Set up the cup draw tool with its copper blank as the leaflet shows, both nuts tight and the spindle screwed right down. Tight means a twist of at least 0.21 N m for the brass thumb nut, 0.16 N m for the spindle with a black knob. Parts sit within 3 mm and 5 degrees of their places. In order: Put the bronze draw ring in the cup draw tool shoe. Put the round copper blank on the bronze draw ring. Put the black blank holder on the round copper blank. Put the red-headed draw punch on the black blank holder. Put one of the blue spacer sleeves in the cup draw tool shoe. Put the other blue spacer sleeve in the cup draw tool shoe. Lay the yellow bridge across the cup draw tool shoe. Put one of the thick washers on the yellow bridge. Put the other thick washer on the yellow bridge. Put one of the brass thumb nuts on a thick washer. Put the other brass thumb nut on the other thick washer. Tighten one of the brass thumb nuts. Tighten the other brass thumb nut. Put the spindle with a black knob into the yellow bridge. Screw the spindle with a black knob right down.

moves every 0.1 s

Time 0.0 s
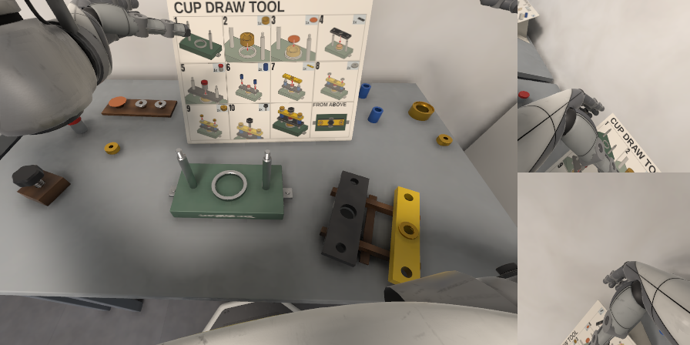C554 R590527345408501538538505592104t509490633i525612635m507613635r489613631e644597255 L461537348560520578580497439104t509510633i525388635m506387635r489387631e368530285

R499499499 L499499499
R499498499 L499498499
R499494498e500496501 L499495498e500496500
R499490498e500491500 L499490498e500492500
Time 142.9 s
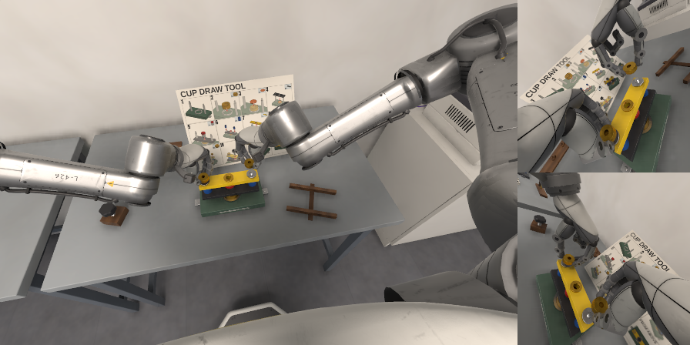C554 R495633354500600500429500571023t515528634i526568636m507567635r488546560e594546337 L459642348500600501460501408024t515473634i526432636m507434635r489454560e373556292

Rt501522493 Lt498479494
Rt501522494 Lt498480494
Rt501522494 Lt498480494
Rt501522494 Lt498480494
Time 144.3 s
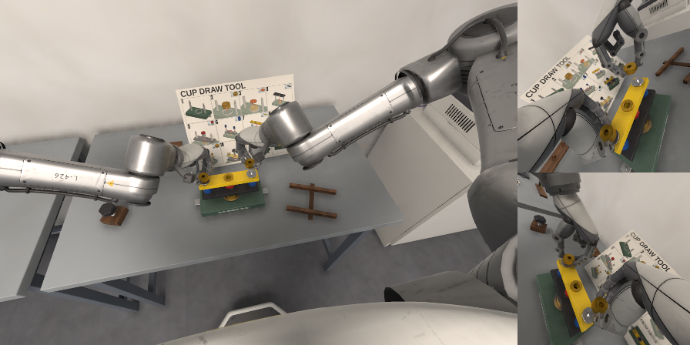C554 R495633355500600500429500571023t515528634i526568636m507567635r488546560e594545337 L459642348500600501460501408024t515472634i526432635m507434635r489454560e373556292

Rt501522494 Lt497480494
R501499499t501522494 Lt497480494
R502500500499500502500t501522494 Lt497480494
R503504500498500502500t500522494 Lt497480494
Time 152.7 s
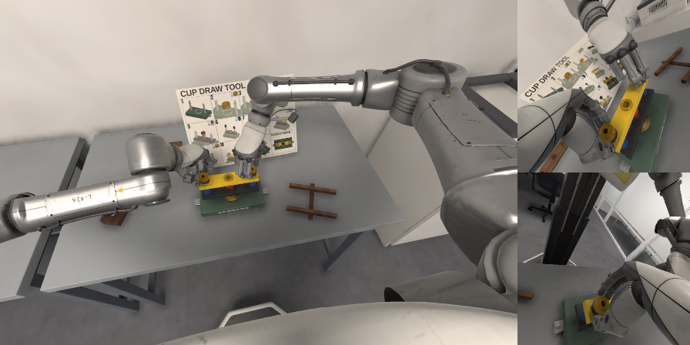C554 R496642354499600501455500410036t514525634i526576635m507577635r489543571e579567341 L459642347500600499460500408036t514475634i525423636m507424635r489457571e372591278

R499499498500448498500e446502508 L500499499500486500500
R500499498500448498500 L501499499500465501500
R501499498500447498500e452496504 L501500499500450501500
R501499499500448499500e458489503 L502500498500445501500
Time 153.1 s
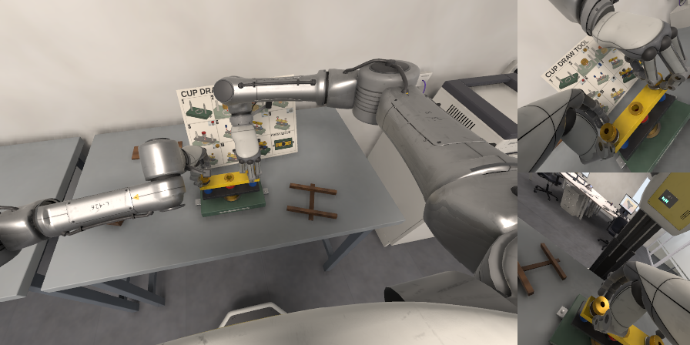C554 R497642354499600500528500404036t514525634i526576635m507577635r489543571e561567343 L459642347501600499501499400036t514475634i525423636m507424635r489457571e381600280

R501498500500461499500e466484503 L502499499501458501500
R501498499501481498500 L502499498501480502500
L501499499500494502500
L501499499500499501500
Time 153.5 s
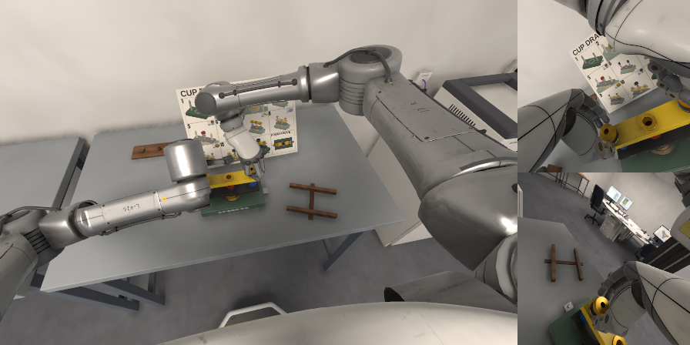C554 R496642354500600500560500420036t514525634i526576635m507577635r489543571e553562344 L459642347500600500538500408036t514475634i525423636m507424635r489457571e390607284

R501500499500500500500 L501499499
hold
R501499499t500502500i500498500m500498500 Lt500498500i500503500m500502500
Rt501505500i500495500m500495500 Lt501495500i500506500m500505500
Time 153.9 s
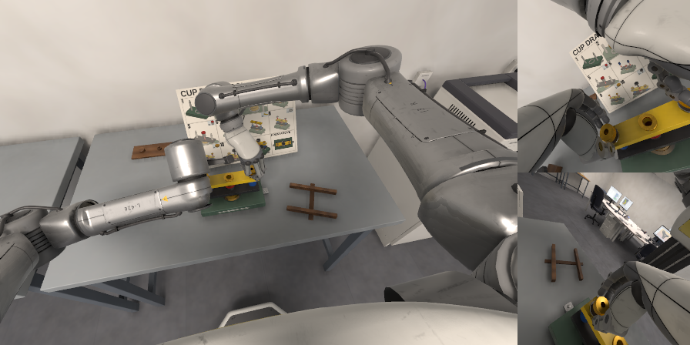C554 R496642354500600500560500420035t514525634i526576635m507577635r489543571e553562344 L459642347500600500538500408035t514475634i525424636m507424635r489457571e391607284

Ri500495500 Li500506500m500505500
Rt501504500i500494500m500495500 Lt501496500i500506500m500505500
Rt500499500i500495500m500495500 Lt500501500i500502500m500505500
Rt500499500i500497500m499500500 Li500501499m500505500
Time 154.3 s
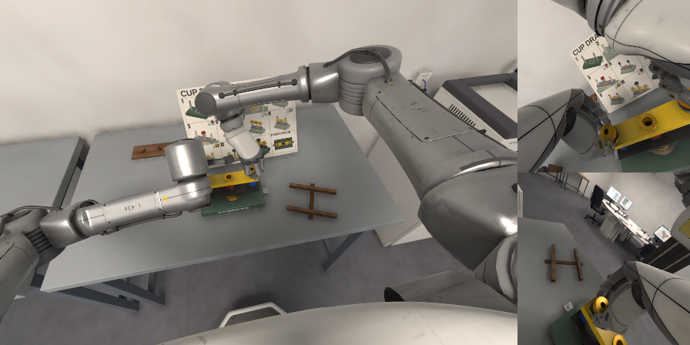C554 R496642354500600500560500420027t515527634i526570636m507571636r489543571e553562344 L459642347500600500538500408027t515473634i526429636m507431636r489457571e391607284

Rt501508498i499497499m500498499r500500499 Lt500498500i500504499m500501500
Rt502515497i499495498m500495498r500500497 Lt501490498i500507498m500503498r500500499
Rt501516496i499493497m500493497 Lt501484496i499510498m500506497r500500497
Rt501511497i499493498m500494498r500500497 Lt501484496m500507497
R501499498500505500500t501512497m500494498r500500497 L501499499500505500500t501484496i498510497r500500497
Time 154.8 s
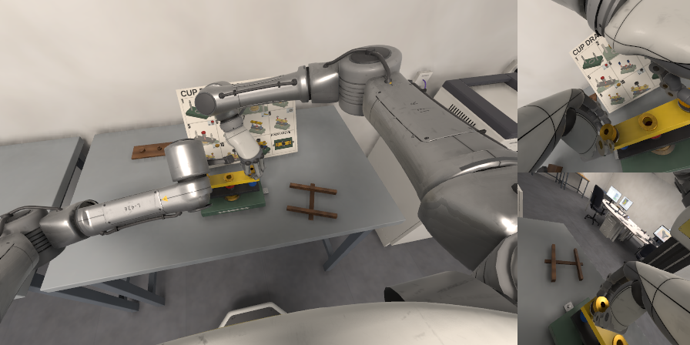C554 R496642354500600500560500420024t515530634i526570635m507571635r489543568e553562344 L459642347500600500538500408024t515471634i526430636m507432635r489457569e391607284

R501499499500525500500t501512497r500500497 L501499499500525500500t501484496r500500497
R501499499500545500500t501513497r500500497e522505500 L501499499500545500500t501484496r500500497
R500499499500555500500t501513497i499493498m499494498r500501497 L501499498500555500500t501484496r500500497
R501499499500557501500t501515497i498492498m499493498r500501497e543501497 L501499498500557499500t501483495i499511497m500507497r500499497e461454490
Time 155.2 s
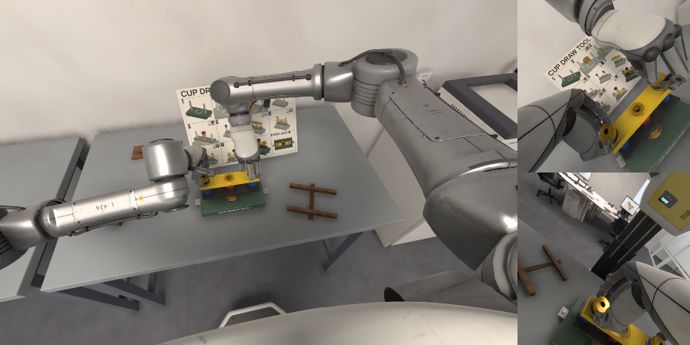C554 R497642354501600500510500401024t515530634i526570635m507571635r489544564e563563343 L459642347499600499485499401024t515470634i526430636m507432635r489457565e378597279

R501499499500557501500t501516496i498491497m500492497r500501497 L501499498500557499500t501483495r500499497
R501499499500556501500t501517495r500501498e549497492 L501499497499557499500t501484496i498512497
R501499499500552502500t501516495i498490497r500501499 L500499497499552498500t501484496r500499498
R502499499501548502500t501516495r500502499 L500499497499548498500t501484495
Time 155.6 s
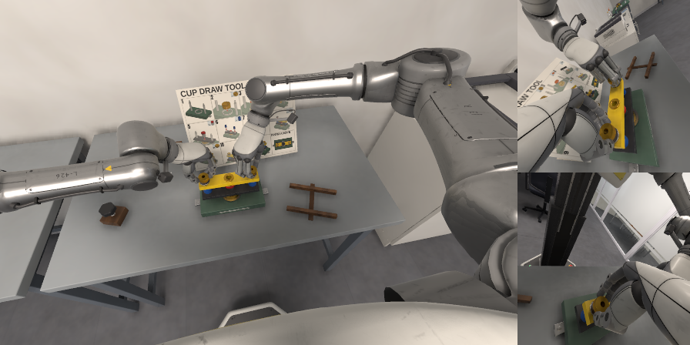C554 R496642354501600500436501423023t515530634i526570635m507570635r489545561e582561340 L459642347498600500419499442024t515470634i526429636m507431635r489455562e369575282

R502499499501544501500t501516495e533486491 L499499497499543499500t501484495i498513496r500499499
R501500499501541501500t500516496 L499499497499540500500t501484496r499498499e517477525
R501500500501539501500t500515496e517474495 L499499497499538500500t501485496
R501500500501537501500t500515496 L499499497499537500500t501485496i498514496
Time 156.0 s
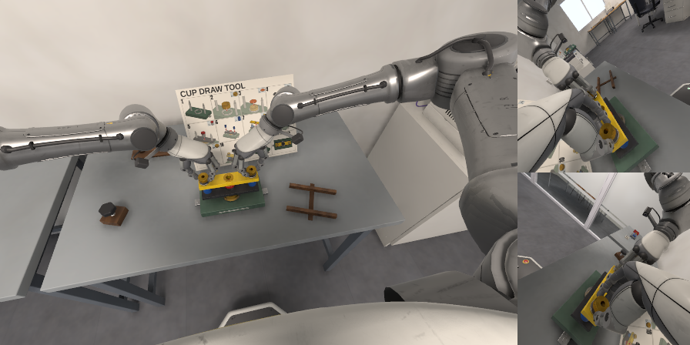C554 R496642354501600500404501473023t515531634i526570635m507571635r489547560e593553337 L459642347499600501400500497024t515469634i526429636m507431635r489453560e373563292

R500500498500534501500t500515496e521514490 L499499496499536500500t501485496e515505513
R500499498500533501500t500515496e527546484 L499499496499535500500t501485496
R501500498501536500500t500516495 L499499497498537501500t500485496
R500500498502545500500t500516495 L498499497499545502500t501485496
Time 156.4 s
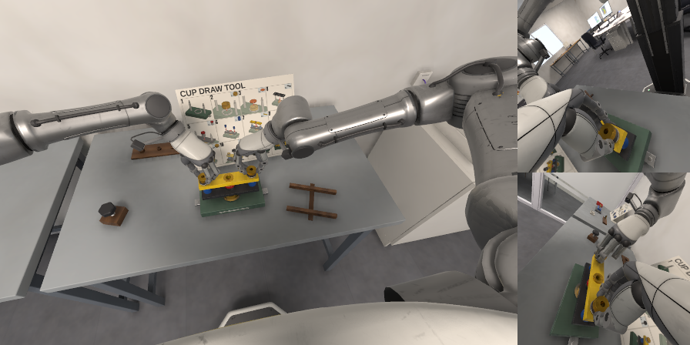C554 R496642353501600498403501522023t515531634i526570635m507571635r489547560e602564331 L459642347501600501411500547024t515470634i526429636m507431635r488453560e382566299

R500500498502553500500t500515496 L497499497499553502500t501484495
R500500499502557501500t500515496 L497499497499557502500t500484495e549502530
R500500499502558500500t500515496 L497499497499557501500t500484495
R500500499501557499500t500515496e459544500 L496499498500557501500t501484495e543496521
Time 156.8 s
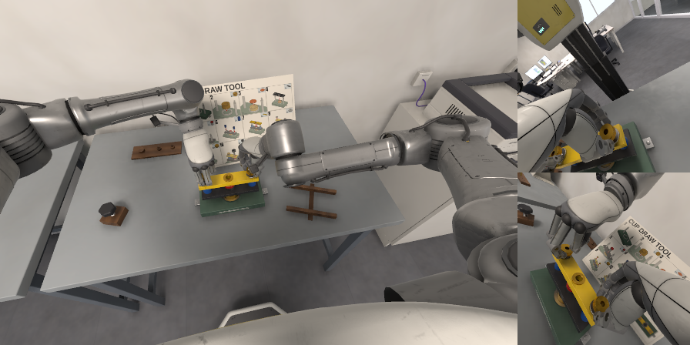C554 R496642354499600499447500585024t515531634i526570635m507571635r489547560e599588326 L459642347502600501470500595024t515471634i526430636m507432635r488453560e399567310

R499499499501551499500t500515496m499492497e457528506 L496499499500550502500t501483496i499512497m500507498e536494516
R500499499501530499500t500516496 L496499499500530503500t501482496
R500499499501510498500t500516496 L496499500500511502500t501483496
Rt500516495 Lt501482495
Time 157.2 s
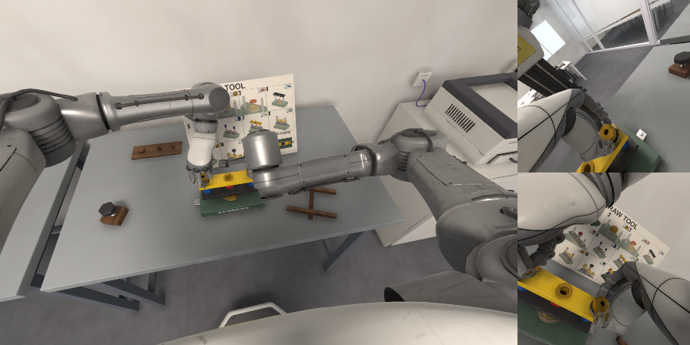C554 R496642354499600499491500600023t515530634i526570635m506570635r489547560e588596328 L460642347501600500517500599024t515471634i526431636m507432635r488453560e408566314

Rt500516495 L496499500t501482495
R499499499500500500500t500516495 L499499499500500500500t501482495
Rt500515496 Lt501482495
Rt500516496 Lt501482495
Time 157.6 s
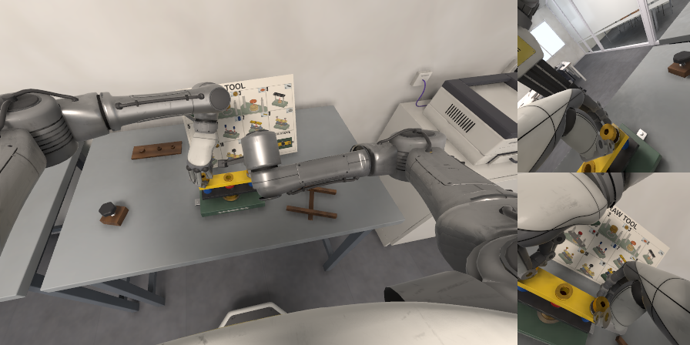C554 R496642354499600499492500600024t515530634i526570635m506570635r489547560e588596327 L460642347502600500517500598024t515471634i527431636m507432635r488453560e408566314

Rt499516496 Lt501482495m499506498
Rt499516496 L500499499500500500500t501482495
Rt499516496m500493498 Lt501482495i497512496
Rt499516496 Lt501483495m500505498
Rt499516495 Lt501483495
Rt499514496i499492498m500494498 Lt501485496i498511497m500504498
R500499499500497500500t500506499i500497499m500497499 L498499499501497501500t500494499i499504499m500502499
R501499499501493499500t500499500i499500500m500501500 L496499500501492501500t500501500i501500500m499500500
